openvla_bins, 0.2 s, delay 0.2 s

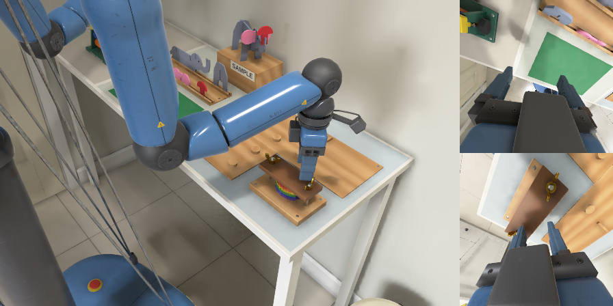R 167 30 923, -2 76 65, 6 -65 76, 46. L -318 -345 1279, -1 76 65, 81 39 -44, 94. Base. Camera 709, 1 -76 -65

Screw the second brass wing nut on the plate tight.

135 135 121 128 128 128 123 128 128 128 128 128 128 255 128 128 128
